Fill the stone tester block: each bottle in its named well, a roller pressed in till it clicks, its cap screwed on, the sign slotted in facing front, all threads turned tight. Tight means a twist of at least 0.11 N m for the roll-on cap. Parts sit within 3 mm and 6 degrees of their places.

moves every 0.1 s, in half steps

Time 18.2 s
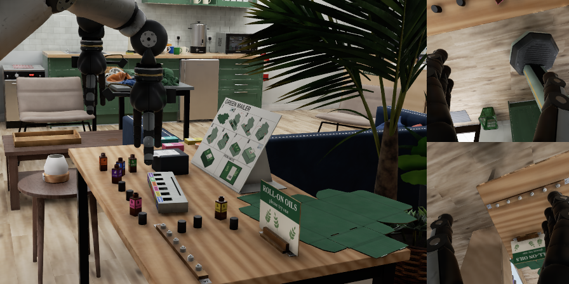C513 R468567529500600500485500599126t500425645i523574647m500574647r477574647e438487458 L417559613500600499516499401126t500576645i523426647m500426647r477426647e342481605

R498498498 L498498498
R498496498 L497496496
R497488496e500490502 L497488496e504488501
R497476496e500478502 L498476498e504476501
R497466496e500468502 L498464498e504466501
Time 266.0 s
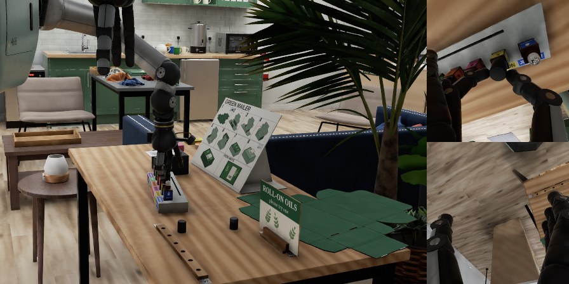C513 R461516466500600500494500600126t500425645i523574647m500574647r477574647e410443412 L466616645503599511475511404022t500521644i523415642m500481646r477422645e414505675

L498498498500464500500t500503500m500497500
L500500500500428498500t500501500m500499500
L502498500500400498500
L500498500500386500500i500496497m500499500r500494497
L500498500500384500500t500501500i500491494r500486492
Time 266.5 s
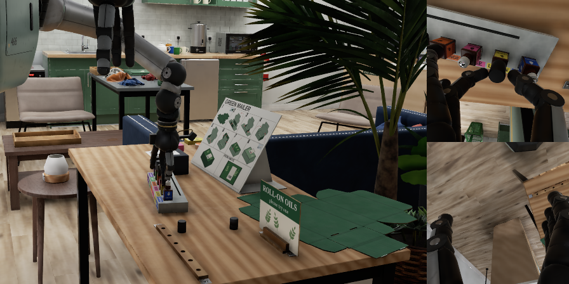C513 R461516466500600500494500600126t500425645i523574647m500574647r477574647e410443412 L466616645495599510545511412027t500523644i523415642m500479646r477421645e417507673

L500498500500386500500i500490493r500486492e513506492
L500498502500386500500i500489492r500487491
L498498502500384500500i500491492m500499500r500488491
L496500503500384500500i500493494r500490493
L498498502500386500500t500501501i500495496
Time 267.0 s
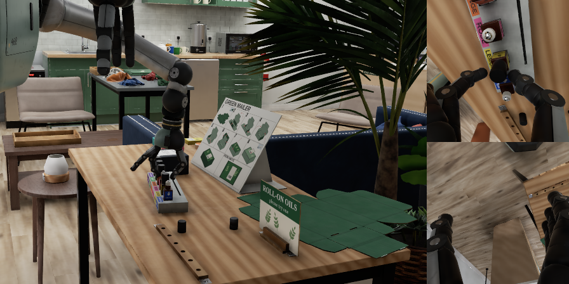C513 R461516466500600500494500600126t500425645i523574647m500574647r477574647e410443412 L466616645489599500599511501029t500524644i523400631m500477646r477401632e416510673

L498498502500386500500r500497497
L498498502500384500500e479502509
L496498503500386500500r500499499
L496498501500386498500
L496498501500388498500
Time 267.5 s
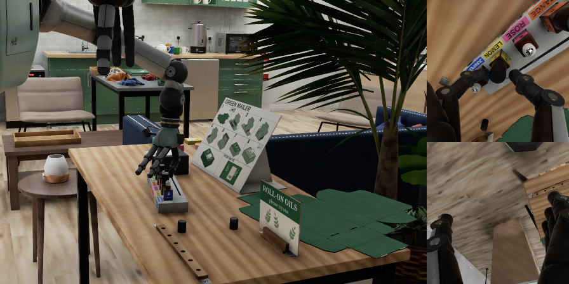C513 R461516466500600500494500600126t500425645i523574647m500574647r477574647e410443412 L466616645495599491545511589030t500525645i523397629m500477646r477398629e409510676

L496498499500404500500
L496498499500428500500
L498498498500460500500
hold
hold
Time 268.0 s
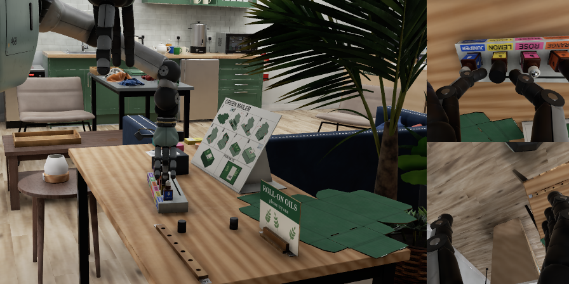C513 R461516466500600500494500600126t500425645i523574647m500574647r477574647e410443412 L466616645500599489491511599030t500525645i523397629m500477646r477397629e405511677

hold
L498498500t500496500m500502501
Lt500494500m500504501
Lm500504500
L498498500500504498500t500494500m500506500e506496499
L498498500500516498500t500494500m500506500e506494499
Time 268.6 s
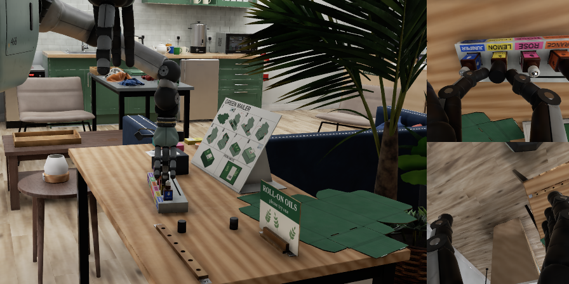C513 R461516466500600500494500600126t500425645i523574647m500574647r477574647e410443412 L466616645500599489492511599022t500520645i523397629m500480647r477397629e405510678

L498498498500532498500t500498499m500502499
L498500498500566500500t500491496i500502501m500515494r500503503
L500500498500598500500t500483492i500505504m500527487r500506505
L502498498500610500500t500477489i500506505m500535481r500506505
L499498496500612500500i500506505m500533482r500506505
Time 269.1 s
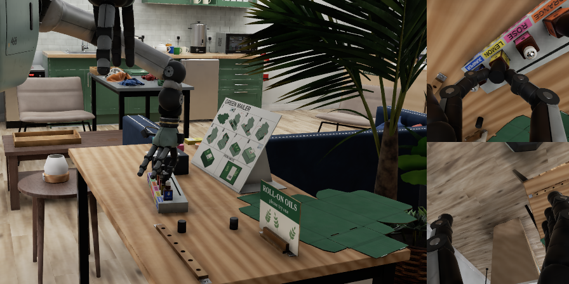C513 R461516466500600500494500600126t500425645i523574647m500574647r477574647e410443412 L466616645494599490558511581017t500517645i523402633m500482646r477402633e409510676

L499498496500612500500i500506505m500534482r500506505e535494487
L497498496502614500500i500507505r500507505
L497498496502614500500i500507505r500507505
L497498496500606500500i500507504r500505504
L497498496500576502500i500506504r500505503
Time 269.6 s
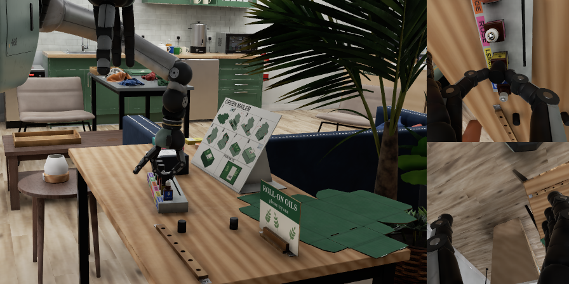C513 R461516466500600500494500600126t500425645i523574647m500574647r477574647e410443412 L466616645489599500599511499017t500517644i523410639m500483646r477410639e416509673

L498498498500548500500i500505503r500502501
L498498498500534500500i500505503r500499500
L496498499500532500500i500502501
L496498499500532500500
L496498499502530500500i500501500r500499499
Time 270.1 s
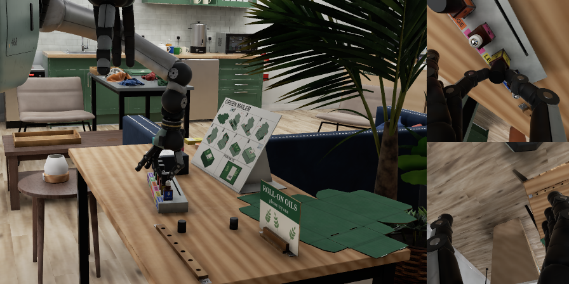C513 R461516466500600500494500600126t500425645i523574647m500574647r477574647e410443412 L466616645490599504588511454017t500517644i523417643m500483646r477412641e417509673

L498498498502530500500r500502501
L498498498500530500500i500502501r500504502
L498498498500524500500i500503501r500504502
L496498501500514500500
L496498501500512500500i500503501r500504502
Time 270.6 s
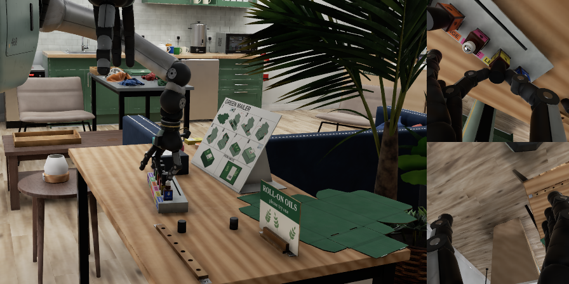C513 R461516466500600500494500600126t500425645i523574647m500574647r477574647e410443412 L466616645492599507575511435017t500517644i523420644m500483646r477416642e417509673

L496498499500512502500
L496498499500510502500
L498498500500500500500r500503501
hold
hold
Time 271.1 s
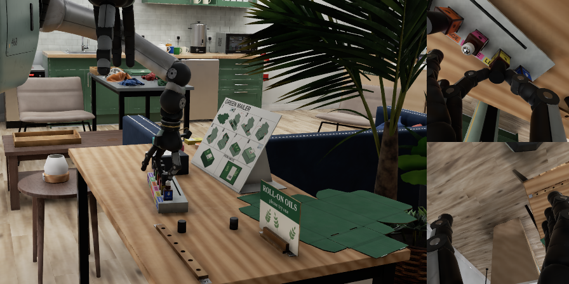C513 R461516466500600500494500600126t500425645i523574647m500574647r477574647e410443412 L467616645492599507573511432017t500517644i523421645m500483646r477420644e417509673

Lr500502501
L498498498500500500500
Lt500481492m500530485r500501500
Lt500492497m500513495
L498498498500502500500t500501500m500500501r500499499
Lm500499500
L498498500500502500500t500501500
Lm500500499
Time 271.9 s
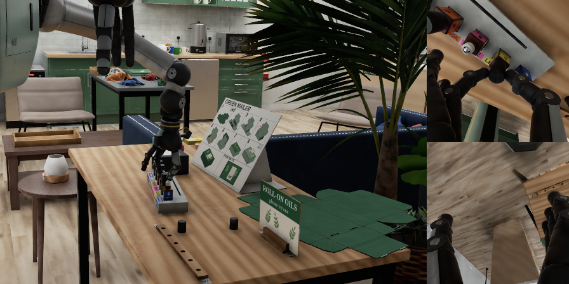C513 R461516466500600500494500600126t500425645i523574647m500574647r477574647e410443412 L466616645492599507572511432021t500519645i523421645m500480647r477422644e417509673

Lt500502500m500499500
L498494498t500507500i500494497m500495500r500494498
L498486498500498500500t500512500i500487493m500490500r500488494
L502472488500490500500t500513500i500486492m500489500r500483490
L508462473500478498500t500510500i500487491m500491500r500487491
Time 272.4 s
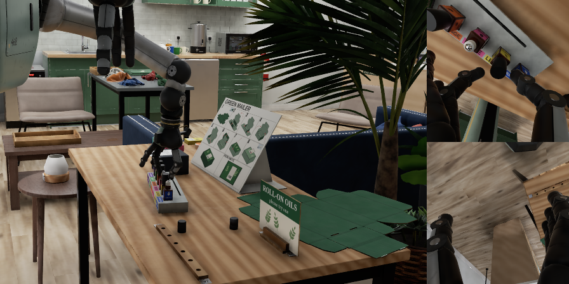C513 R461516466500600500494500600126t500425645i523574647m500574647r477574647e410443412 L467613644491599507574511434039t500529645i523411639m500472647r477411639e417508673

L515476446500456498500i500488491r500488491
L521498420500436500500r500492494e554506468
L528514407500428500500r500494496e563510459
L530520407500426498500i500497497e559520456
L526526410500426498500i500498498
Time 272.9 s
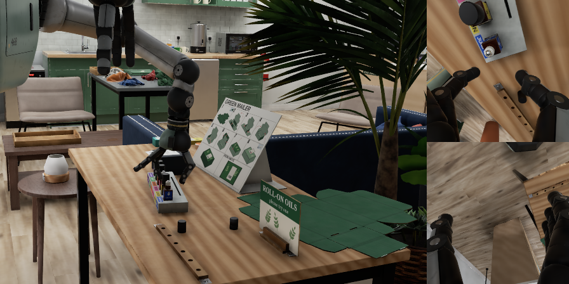C513 R462516466500600500494500600126t500425645i523574647m500574647r477574647e410443412 L473613623490600502598510485050t500534645i523399630m500467647r477398630e430510665

L526528412500426498500r500499499
L524530412500426498500r500498498
L524532412500426498500
L522530422500436498500
L519528431500444500500
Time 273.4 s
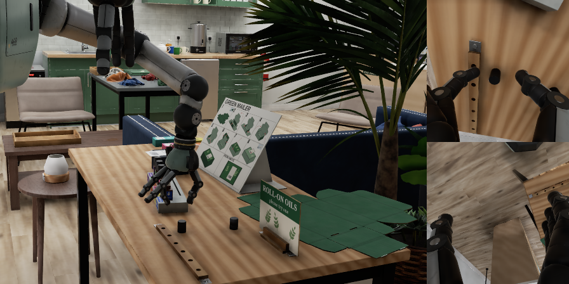C513 R461516466500600500494500600126t500425645i523574647m500574647r477574647e410443412 L481621599492600496586509551050t500534645i523398629m500467647r477399631e440521652

L514518452500460500500r500497497
L506510471500476498500
L502504488500488498500
hold
hold
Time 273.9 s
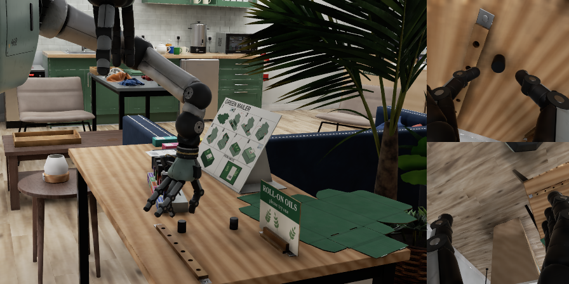C513 R461516466500600500494500600126t500425645i523574647m500574647r477574647e410443412 L483624592494600495573508568050t500534645i523398629m500467647r477399631e443525646

hold
hold
hold
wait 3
L498510498t500497500m500503500r500498498
L497520496t500495500m500506500
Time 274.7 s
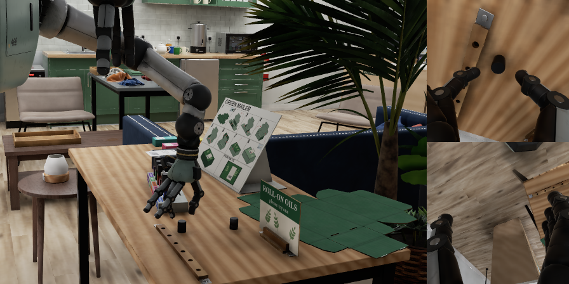C513 R461516466500600500494500600126t500425645i523574647m500574647r477574647e410443412 L483626591494600495573508568048t500533645i523398629m500468647r477400631e443525646

L496522499
L498520500500500498500t500495500m500506500
L498518500t500495500m500506500
L498514500t500495500m500506500
L498510500t500495500m500506500
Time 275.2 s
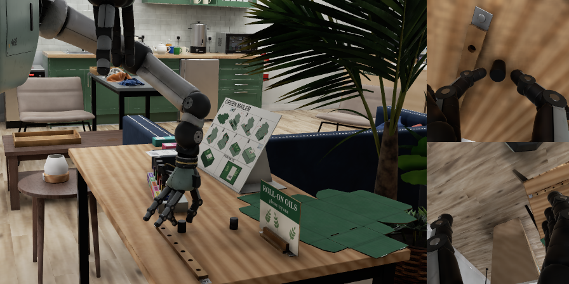C513 R461516466500600500494500600126t500425645i523574647m500574647r477574647e410443412 L483631591494600494573508568032t500527645i523398629m500477647r477400632e443528645

L498506500t500495500m500506500
Lt500495500m500506500
L498500500t500495500m500506500
Lt500495500m500506500
Lt500499500m500502499
Lt500494498i500501501m500511496r500499499
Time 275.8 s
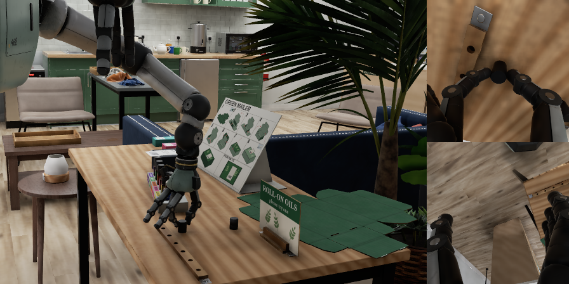C513 R461516466500600500494500600126t500425645i523574647m500574647r477574647e410443412 L483632591494600494573508568020t500521645i523398629m500483648r477400632e443528644

Lt500487495i500503503m500520491r500502501
Lt500483493i500505504m500526487r500505504
Li500506505r500506505
Lt500483493i500506505m500525488r500504503
Li500506505r500503502
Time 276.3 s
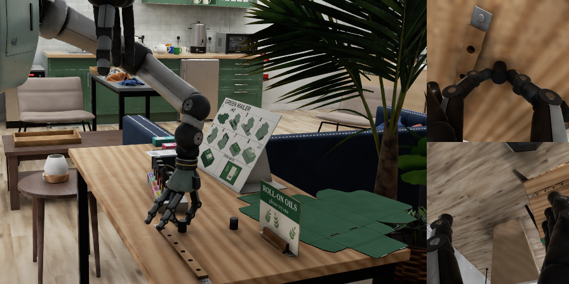C513 R461516466500600500494500600126t500425645i523574647m500574647r477574647e410443412 L483632591494600494573508568017t500520644i523404634m500485646r477408638e443528644

L498496502i500507505r500503502
L498488502500498500500i500507504
L497476505500494500500i500507504r500503502
L492460517500474500500i500507504
L486450534500450500500i500507504
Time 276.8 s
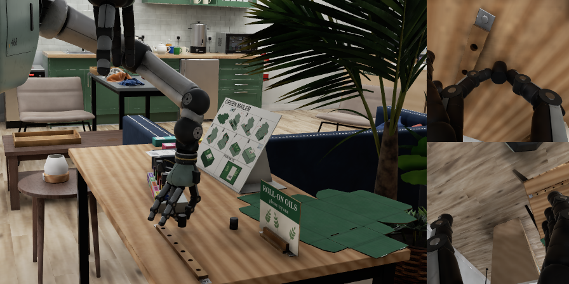C513 R461516466500600500494500600126t500425645i523574647m500574647r477574647e410443412 L482627593495600494566508574017t500520644i523414641m500485646r477412641e441526648

L482450547500434500500i500507504e465476551
L479456555500424500500i500506503e459476554
L480460557498418500500
L479466555498418500500
L481468555500418500500
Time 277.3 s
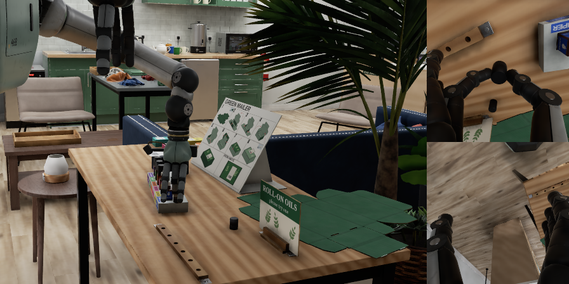C513 R461516466500600500494500600126t500425645i523574647m500574647r477574647e410443412 L478616607501600492502508600017t500520644i523421645m500485646r477413641e428521662

L479472555500418502500
L479474555500418502500
L479476555500418500500
L479478555500418500500
L479482555500420500500
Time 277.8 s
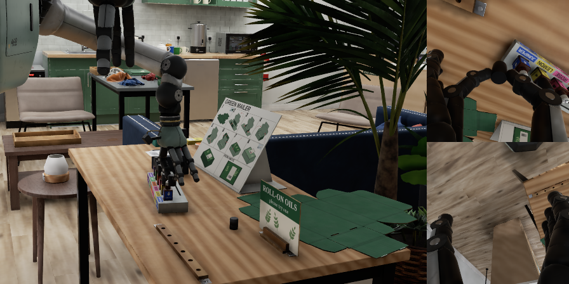C513 R461516466500600500494500600126t500425645i523574647m500574647r477574647e410443412 L473609621505600494436508577017t500520644i523422645m500485646r477413641e415517672

L482486549500426500500e466480521
L485492538500440500500
L490500528500458500500
L492504515500476500500
L495502507500490500500
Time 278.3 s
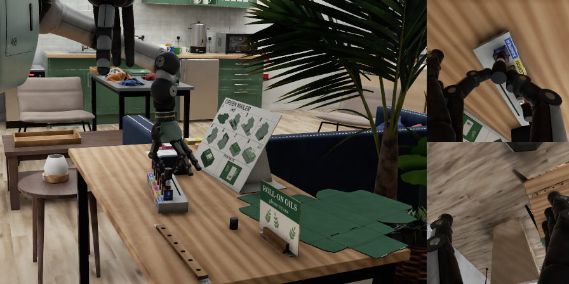C513 R461516466500600500494500600126t500425645i523574647m500574647r477574647e410443412 L469608632507600498405508530017t500520644i523422645m500485646r477413641e408513676

hold
hold
hold
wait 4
L499500496502500500500
L501504494504500501500
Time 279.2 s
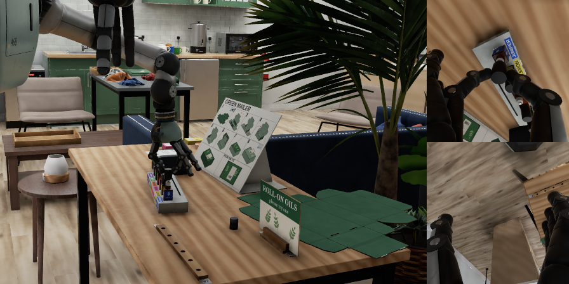C513 R461516466500600500494500600126t500425645i523574647m500574647r477574647e410443412 L469608632507600499405507529017t500520644i523422645m500485646r477413641e408514675

L501506494506500503500
L500508498
L498510498
L496510501
L496508501
